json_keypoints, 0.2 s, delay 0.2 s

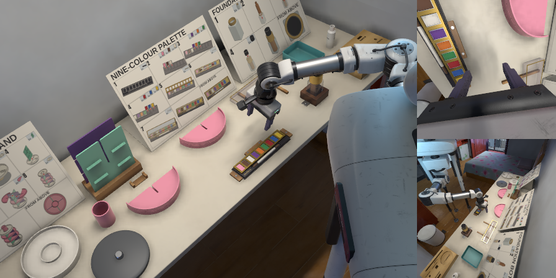R 626 339 842, 15 15 -98, 69 69 21, 70. Base. Camera -368 348 1909, 65 11 -75, 4 -99 -11
{"arm": {"points": [608.3, 320.9, 959.8, 594.9, 307.9, 833.0, 656.6, 370.3, 851.9]}, "base": [0.0, 0.0, 0.000]}

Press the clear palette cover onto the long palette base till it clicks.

{"arm": {"points": [717.1, 349.2, 961.8, 692.7, 325.1, 838.4, 755.5, 388.7, 846.2]}, "base": [0.0, 0.2, 0.000]}
